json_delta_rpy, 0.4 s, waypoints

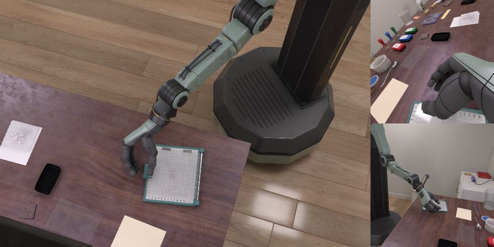R 763 264 822, 29 75 -59, 81 -53 -27, 36, tips 19 29 149, 27 83 150, 5 84 150, -16 85 145. Camera 860 765 2228, -19 -37 -91, -89 46 -1

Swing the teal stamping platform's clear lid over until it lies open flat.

{"arm": {"position": {"x": -2.2, "y": 12.9, "z": -15.1}, "rotation": {"roll": -0.3, "pitch": -0.2, "yaw": 0.2}, "thumb": {"thumb_x": 0.1, "thumb_y": -0.7, "thumb_z": 0.0}, "index": {"index_x": 0.0, "index_y": 0.2, "index_z": 0.0}, "middle": {"middle_x": 0.0, "middle_y": 0.1, "middle_z": -0.9}, "ring": {"ring_x": 0.0, "ring_y": -0.1, "ring_z": 0.0}}}
